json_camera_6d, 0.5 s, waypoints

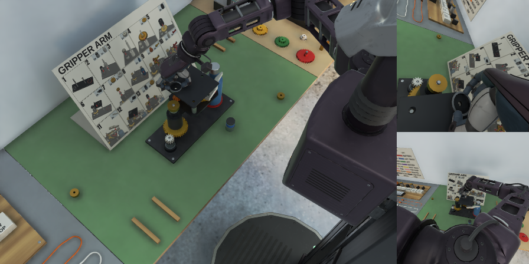R -65 -125 1070, 9 55 83, -99 16 0, 19, tips 14 17 91, 14 60 91, 5 38 53, -8 35 47, -18 35 43. Base. Camera 1022, 0 -53 -85
{"arm": {"position": [-0.065, -0.125, 1.070], "rotation": [0.132, 0.819, -0.558, -0.987, 0.161, 0.003], "gripper": 0.019, "thumb": [0.014, 0.017, 0.091], "index": [0.014, 0.060, 0.091], "middle": [0.005, 0.038, 0.053], "ring": [-0.008, 0.035, 0.047], "little": [-0.018, 0.035, 0.043]}, "base": [0.000, 0.000, 0.000]}

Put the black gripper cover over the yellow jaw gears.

{"arm": {"position": [-0.065, -0.122, 1.074], "rotation": [0.132, 0.819, -0.558, -0.987, 0.162, 0.004], "gripper": 0.005, "thumb": [0.016, 0.029, 0.086], "index": [0.016, 0.049, 0.088], "middle": [0.005, 0.037, 0.053], "ring": [-0.008, 0.035, 0.047], "little": [-0.018, 0.034, 0.044]}, "base": [0.000, 0.000, 0.000]}
